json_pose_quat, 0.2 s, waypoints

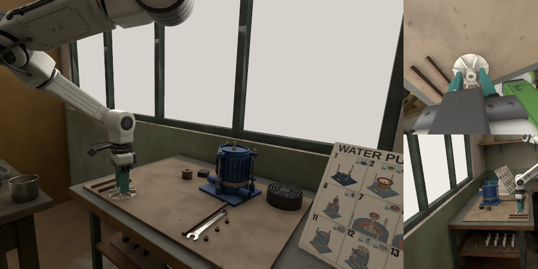R 321 301 41, 0 0 -100, -2 -100 0, 40. Base. Camera 114 -444 378, 57 80 -20, 82 -58 4
{"arm": {"position": [0.321, 0.301, 0.041], "rotation": [0.001, -1.000, 0.008, 0.000], "gripper": 0.040}, "base": [0.000, 0.000, 0.000]}

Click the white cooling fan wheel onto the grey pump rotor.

{"arm": {"position": [0.321, 0.301, 0.042], "rotation": [-0.001, -1.000, 0.005, -0.001], "gripper": 0.000}}
